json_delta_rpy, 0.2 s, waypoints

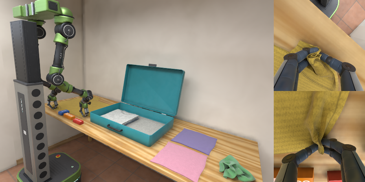R 275 -172 14, 1 -1 -100, 8 -100 1, 4, tips 0 -10 140, 12 12 142, -12 11 143. L 181 238 14, 1 -1 -100, -53 85 -2, 0, tips 0 7 139, 12 -10 143, -12 -10 143. Base. Camera -642 -1402 636, 81 54 -23, 57 -82 6

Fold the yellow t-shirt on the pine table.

{"right": {"position": {"x": -0.6, "y": -0.1, "z": -1.3}, "rotation": {"roll": 0.0, "pitch": 0.2, "yaw": 0.1}, "grip": 0.00, "thumb": {"thumb_x": 0.0, "thumb_y": 6.9, "thumb_z": -2.0}, "index": {"index_x": 0.0, "index_y": -6.8, "index_z": -1.3}, "middle": {"middle_x": 0.0, "middle_y": -6.2, "middle_z": -1.7}}, "left": {"position": {"x": -0.3, "y": 0.3, "z": -0.5}, "rotation": {"roll": 0.1, "pitch": 0.1, "yaw": 0.0}, "grip": 0.03, "thumb": {"thumb_x": 0.0, "thumb_y": 4.0, "thumb_z": 4.1}, "index": {"index_x": 0.0, "index_y": -0.5, "index_z": 2.0}, "middle": {"middle_x": 0.0, "middle_y": -1.0, "middle_z": 2.0}}, "base": {"forward": 0.0, "left": 0.1, "turn_left": 0.0}}
